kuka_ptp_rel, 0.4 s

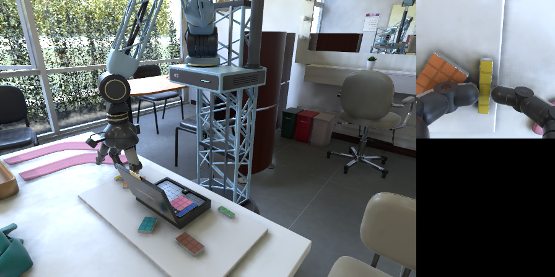R joints -44 49 -25 114 46 27 69, 594 230 21, -1 0 -100, 8 -100 0, 14, tips 0 -20 157, 30 122 160, 0 17 159, -30 123 158. Torso joints 562. Base. Camera 887 933 438, -63 -68 -38, -74 68 1

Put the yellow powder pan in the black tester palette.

PTP_REL {A1 0.03, A2 0.07, A3 0.01, A4 -0.08, A5 0.00, A6 0.02, A7 0.01}
GRIP(7.7)
SET_thumb({thumb_x 0.0, thumb_y 1.1, thumb_z -0.1})
SET_index({index_x 0.0, index_y 0.4, index_z -0.5})
SET_middle({middle_x 0.0, middle_y -2.4, middle_z -0.1})
SET_ring({ring_x 0.0, ring_y 0.7, ring_z -1.1})
